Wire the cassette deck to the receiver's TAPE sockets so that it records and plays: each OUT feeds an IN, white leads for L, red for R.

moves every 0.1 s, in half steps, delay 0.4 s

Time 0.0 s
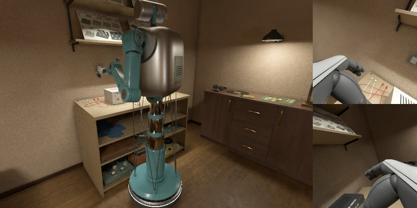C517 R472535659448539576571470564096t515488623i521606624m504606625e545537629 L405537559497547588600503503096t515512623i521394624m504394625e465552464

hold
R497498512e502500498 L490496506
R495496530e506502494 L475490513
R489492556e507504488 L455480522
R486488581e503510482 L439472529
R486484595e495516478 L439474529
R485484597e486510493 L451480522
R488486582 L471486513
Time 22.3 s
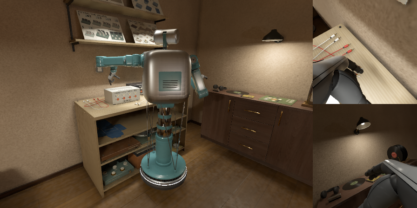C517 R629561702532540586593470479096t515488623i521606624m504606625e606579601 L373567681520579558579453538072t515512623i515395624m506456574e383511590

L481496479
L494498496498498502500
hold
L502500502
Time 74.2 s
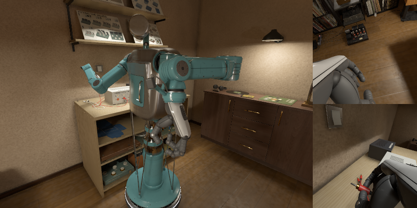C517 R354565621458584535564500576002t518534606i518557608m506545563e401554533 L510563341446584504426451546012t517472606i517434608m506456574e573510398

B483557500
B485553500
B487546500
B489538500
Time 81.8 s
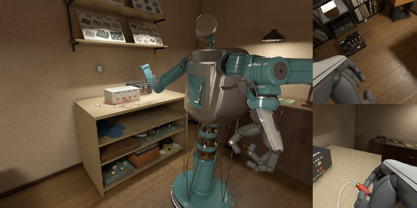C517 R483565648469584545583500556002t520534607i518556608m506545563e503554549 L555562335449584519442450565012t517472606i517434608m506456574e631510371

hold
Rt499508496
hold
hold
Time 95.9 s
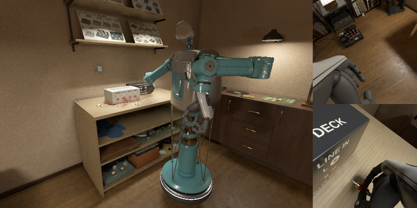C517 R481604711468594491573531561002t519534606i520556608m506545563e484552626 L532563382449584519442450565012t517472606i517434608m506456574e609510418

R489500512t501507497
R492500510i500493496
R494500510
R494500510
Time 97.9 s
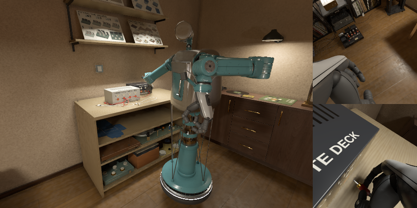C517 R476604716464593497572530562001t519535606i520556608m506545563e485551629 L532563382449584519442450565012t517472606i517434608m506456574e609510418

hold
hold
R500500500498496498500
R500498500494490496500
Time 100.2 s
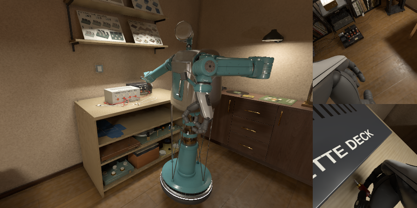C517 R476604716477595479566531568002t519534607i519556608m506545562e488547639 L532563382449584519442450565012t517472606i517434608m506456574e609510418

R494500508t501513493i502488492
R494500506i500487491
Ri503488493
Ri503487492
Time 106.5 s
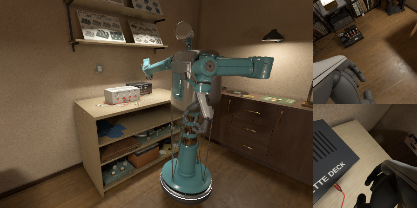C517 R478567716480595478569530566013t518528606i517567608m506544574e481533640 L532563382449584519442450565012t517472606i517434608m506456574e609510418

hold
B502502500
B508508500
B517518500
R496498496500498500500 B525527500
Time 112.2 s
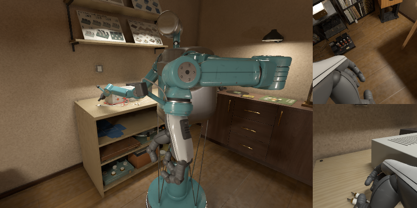C517 R367604603433574505507500600013t518528606i517567608m506544574e466568550 L502563326449584520442450565012t517472606i517434608m506456574e579510362

R500514500
hold
hold
hold
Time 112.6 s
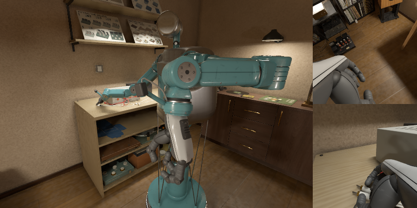C517 R363612603433574506508500600013t518528606i517567608m506544574e461564553 L502563326449584519442450565012t517472606i517434608m506456574e579510362

R500502500
R500506500
R500508500
R500508500
R500510498
R500514498
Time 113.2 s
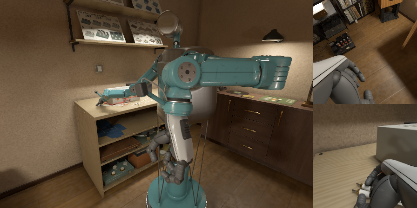C517 R363613603433574506508500600013t518528606i517567608m506544574e461563553 L502563326449584519442450565012t517472606i517434608m506456574e579510362

R500516498i499501502
R500518498t500501500
R500520496t500505500i500497502
R498502500500500500500
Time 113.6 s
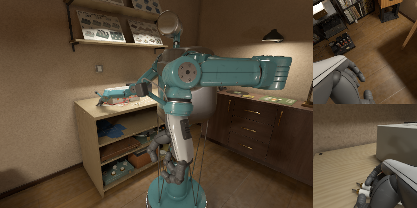C517 R363613603433574506508499600012t518528606i518566606m506544574e461563554 L502563326449584520442450565012t517472606i517434608m506456574e579510362

R500502498498500500500i500497502
Rt500502500i500497502
Rt500502500i500497501
R500504498t500502500i500496501
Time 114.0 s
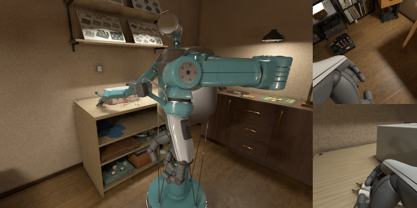C517 R363613604433574507508499600011t518529606i518564605m506544574e460562554 L502563325449584520442450565012t517472606i517434608m506456574e579510362

Rt500503500i500496501
R500504496498500498500t500503500i500496501
Rt500503500i500496501
Rt500503500i501496500
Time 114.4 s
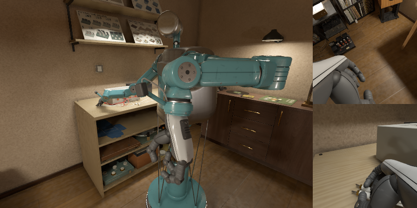C517 R363613604433574506508499600003t518533606i519559607m506544574e460563554 L502563326449584520442450565012t517472606i517434608m506456574e579510362

R502506498t500503500i501496500
R502506498i500498500
Rt499503500
Rt499503501
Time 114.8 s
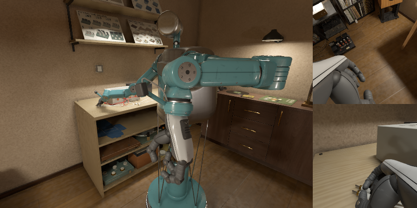C517 R363613604433574506508500600000t518536606i519554608m506544574e460563554 L502563326449584519442450565012t517472606i517434608m506456574e579510362

Rt499503501
Rt499501499i500497498
Rt500507495i502491494m500500498
Rt501512491i503485490m500500497
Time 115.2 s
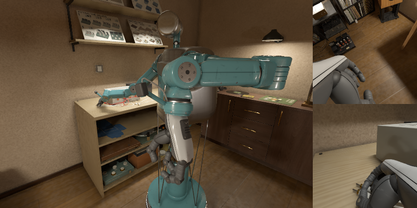C517 R363613603433574506508500600000t519539606i519552608m506544574e460563554 L502563326449584519442450565012t517472606i517434608m506456574e579510362

Rt501515490i503484489
Rt500509494i502490493
Rt499498500i499504498m500500501
Rt498490499i498514500m500500503
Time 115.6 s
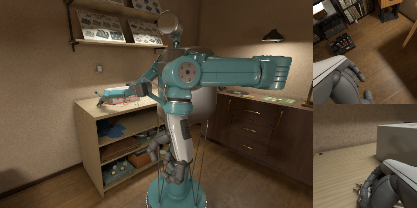C517 R363613603433574506508500600000t519541606i519552608m506544574e460563554 L502563326449584519442450565012t517472606i517434608m506456574e579510362

Rt499487501i498515500m500500502
Rt498486503m500500502
Rt499491502i498508502
Rt500497501i499506502
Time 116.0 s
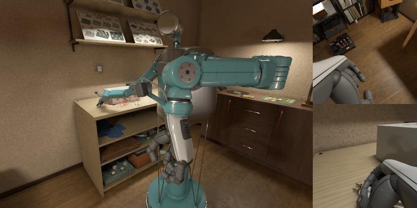C517 R363613603433574506508500600000t519541605i519553607m507544572e461563554 L502563326449584519442450565012t517472606i517434608m506456574e579510362

R500504500t500500499i499505502
R500494500i499505502
R500478500
R504462500i499501501
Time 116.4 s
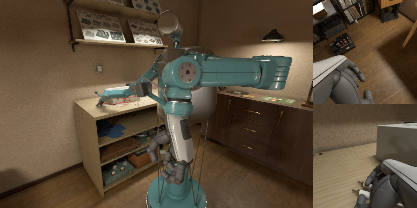C517 R363613603433574506508500600014t517526607i518566607m507544574e461563554 L502563326449584520442450565012t517472606i517434608m506456574e579510362

R510452498i500497499
R522442497
R536432498
R546424498
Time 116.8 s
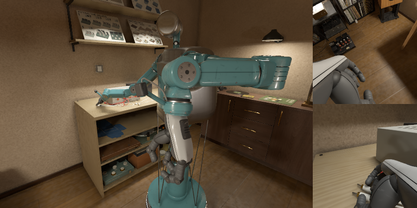C517 R363610603433574506508500600016t517527606i517571609m507544574e461564553 L502563326450584519442450565012t517472606i517434608m506456574e579510362

R550420498i500499500
R550418496
R550420496
R546422498
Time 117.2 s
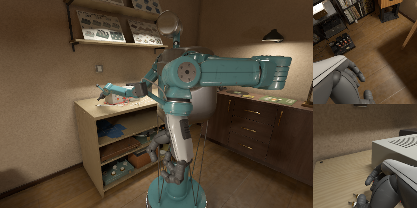C517 R369597603433574506508500600014t517527606i517568608m507544574e466568548 L502563326449584519442450565012t517472606i517434608m506456574e579510362

R542430498
R532446497
R522464499
R510482500
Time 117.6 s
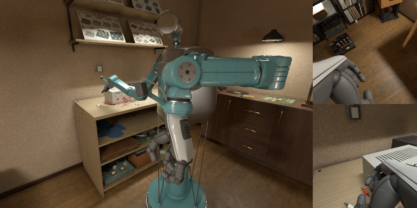C517 R380579602433574506508500600014t517527606i517567608m507544574e471572545 L502563326449584519442450565012t517472606i517434608m506456574e579510362

hold
R500498500
hold
R500502500
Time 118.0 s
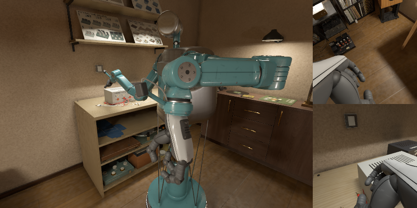C517 R386569602433574506508500600014t517527606i517567608m507544574e471572544 L502563326449584519442450565012t517472606i517434608m506456574e579510362

R492514500
R484528501
R476542501
R472552501
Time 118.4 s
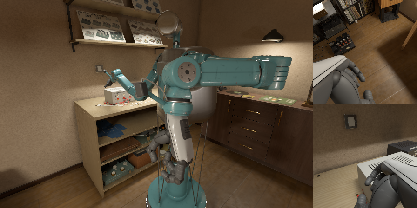C517 R386569602433574506508500600014t517527606i517567608m507544574e471572544 L502563326449584519442450565012t517472606i517434608m506456574e579510362

R470558501
R468558501
R468558501
R468558501
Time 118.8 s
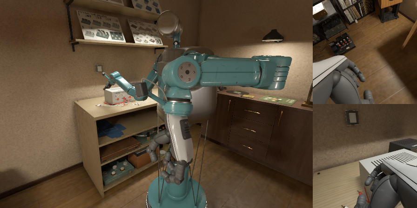C517 R382576602434575506508500600014t517527606i517567608m507544574e471572544 L502563326449584519442450565012t517472606i517434608m506456574e579510362

R468558501
R468558501
R468558501
R468556499
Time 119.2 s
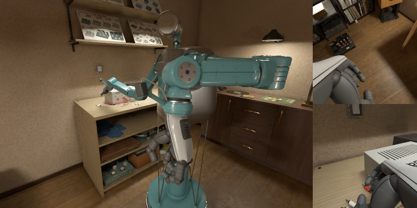C517 R375588602434575506508500600014t517527606i517567608m507544574e470572545 L502563326449584520442450565012t517472606i517434608m506456574e579510362

R470554499
R472552501
R482544501
R492532500
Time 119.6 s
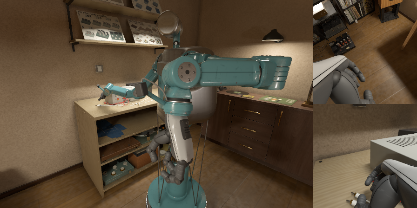C517 R368601602434575506508500600014t517527606i517567608m507544574e467569548 L502563326449584519442450565012t517472606i517434608m506456574e579510362

R498516500
hold
hold
hold
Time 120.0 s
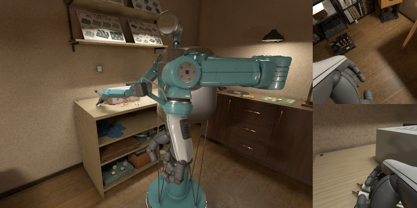C517 R363612602433574506508500600014t517527606i517567608m507544574e462564552 L502563326449584519442450565012t517472606i517434608m506456574e579510362

R500504500
R498508500
R498508500500502500500
R500510500
R502512500
R502514500i499502501
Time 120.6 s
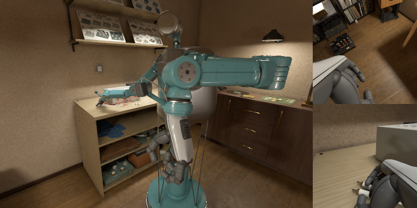C517 R363612602433574506508500600014t517527606i517567608m507544574e461564552 L502563326449584519442450565012t517472606i517434608m506456574e579510362

R502518500i499502502
R502520498t500502500i499500502
R498502502500500500500t501504500i500498502
R500502500498500500500t501505500i500497502
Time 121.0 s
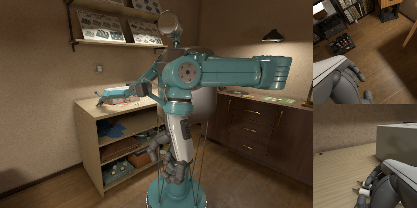C517 R363613602433574506509499600013t517527606i518565606m507544574e461563553 L502563325449584520442450565012t517472606i517434608m506456574e579510362

Ri500497501
Rt500503500i500496501
Rt500502500i500496501
Rt499502500i500496501
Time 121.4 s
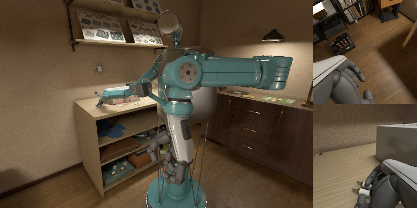C517 R363613602433574507509498600011t517528606i518564606m507544574e461563553 L502563325449584520442450565012t517472606i517434608m506456574e579510362

Rt500503500i501496500
R500502498498500500500t500503500i501496500
Rt500503500i500501500
Rt500503500
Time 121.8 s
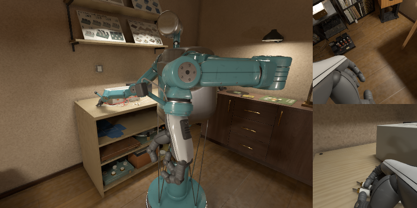C517 R363613602433574507509499600003t518533606i518558607m507544574e461563553 L502563326449584520442450565012t517472606i517434608m506456574e579510362

Rt500503500i499503501
Rt500503500
Rt500499500
Rt500502498i500497499m500500499
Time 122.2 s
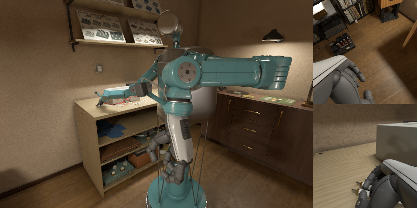C517 R363613602433574506509500600000t518536606i519555607m507544574e461563553 L502563326449584519442450565012t517472606i517434608m506456574e579510362

Rt500503498m500500497
Ri500497499
hold
Rm500500499
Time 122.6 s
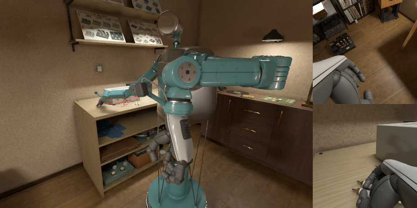C517 R363613602433574506509500600000t518538606i519557607m507544574e461563552 L502563326449584519442450565012t517472606i517434608m506456574e579510362

Ri500499500
Rt500498500i500502500
Rt500492502i499508501m500500502
Rt499490500i498512502
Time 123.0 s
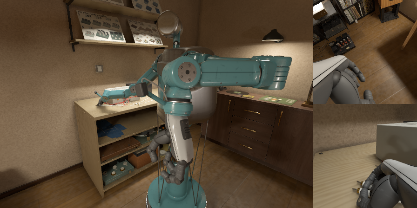C517 R363613602433574506509500600000t518540605i519554606m507544571e461563552 L502563326449584519442450565012t517472606i517434608m506456574e579510362

Rt499489502i498512502
Rt499492502i498510502m499500502
Rt500496501i499508501
Rt500498500
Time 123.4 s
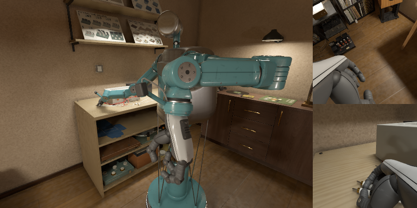C517 R363613602433574506509500600000t518538605i519556606m507544571e461563552 L502563326449584519442450565012t517472606i517434608m506456574e579510362

R500502502i499505501
R500492502
R500478500i499502502
R504462498i500499501
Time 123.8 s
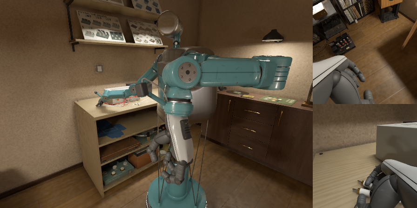C517 R363613602433574506509500600013t517527607i517567607m506544574e461563552 L502563325449584520442450565012t517472606i517434608m506456574e579510362

R510452498i500496500
R522440499i501496499
R534432498
R546424498
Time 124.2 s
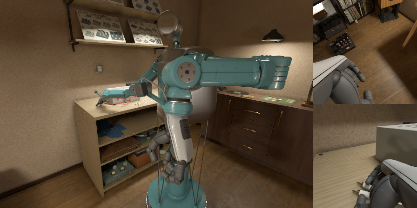C517 R363611602433574506509500600016t517527607i517571608m506544574e461564552 L502563326450584519442450565012t517472606i517434608m506456574e579510362

R550420496
R550418496
R550418496
R546422498
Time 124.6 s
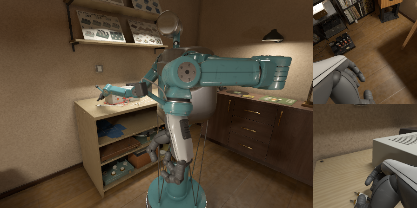C517 R368599602433574506509500600014t517527607i517568608m506544574e466568547 L502563326449584519442450565012t517472606i517434608m506456574e579510362

R542430498500500498500
R532448497
R522464499
R510482500
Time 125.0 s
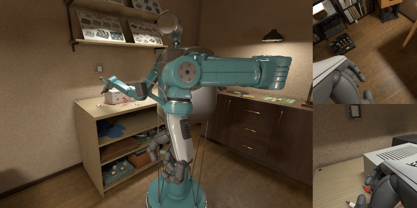C517 R378581601433574506509500600014t517527607i518568608m506544574e471572543 L502563326449584519442450565012t517472606i517434608m506456574e579510362

R502492500
hold
R500500500
hold
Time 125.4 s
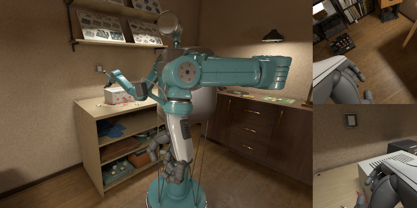C517 R386569600433574506509500600014t517527607i518568608m506544574e471572542 L502563326449584519442450565012t517472606i517434608m506456574e579510362

B508501494
B522503484
B537505474
B547506466
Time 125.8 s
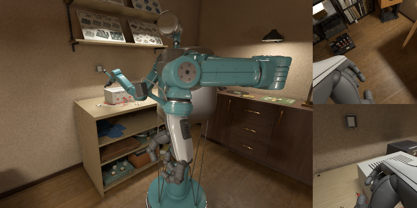C517 R386568600433574506509500600014t517527607i518568608m506544574e471572542 L502563326449584519442450565012t517472606i517434608m506456574e579510362

B552506463
B551506464
B544505468
B532504477
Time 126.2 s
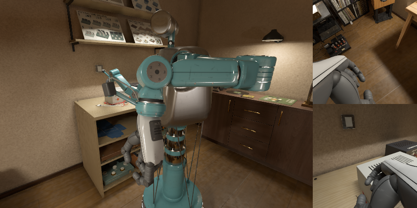C517 R382568605434574510515500599014t517527607i518567608m506544574e465572542 L482563324451584522446450568012t517472606i517434608m506456574e565510357

B516502488
hold
hold
hold
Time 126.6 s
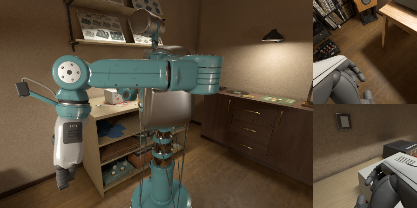C517 R374569614436575517526500597014t517527607i518568608m506544574e448572542 L441563323454584528454450574012t517472606i517434608m506456574e524510346

hold
hold
hold
R500502500
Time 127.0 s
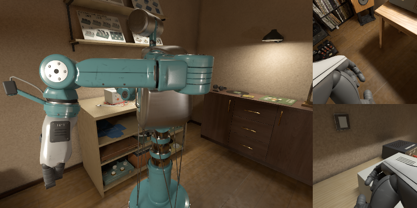C517 R375568615435574517526500596014t517527607i518568608m506544574e448572543 L441563324454584528455450574012t517472606i517434608m506456574e523510346

R490516496498498494500
R482532489499496488500
R475546485497494482500
R469558481497492478500
